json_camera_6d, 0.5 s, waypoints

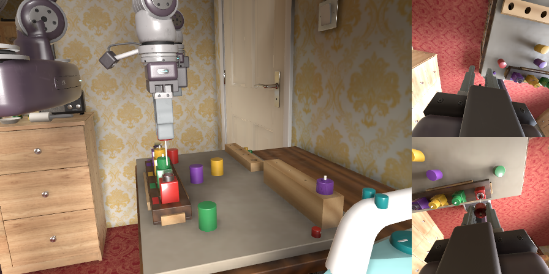R -77 -12 544, 4 97 22, 25 20 -95, 27. L -98 -150 975, 5 97 23, 24 21 -95, 27. Base. Camera 291, -4 -97 -22
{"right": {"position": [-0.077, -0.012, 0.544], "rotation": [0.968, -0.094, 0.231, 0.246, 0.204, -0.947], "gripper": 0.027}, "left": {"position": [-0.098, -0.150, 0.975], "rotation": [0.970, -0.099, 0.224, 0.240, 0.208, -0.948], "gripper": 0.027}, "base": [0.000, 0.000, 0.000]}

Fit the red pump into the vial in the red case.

{"right": {"position": [-0.075, 0.027, 0.553], "rotation": [0.968, -0.094, 0.231, 0.246, 0.201, -0.948], "gripper": 0.000}, "left": {"position": [-0.098, -0.150, 0.975], "rotation": [0.968, -0.091, 0.234, 0.249, 0.203, -0.947], "gripper": 0.027}, "base": [0.000, 0.000, 0.000]}
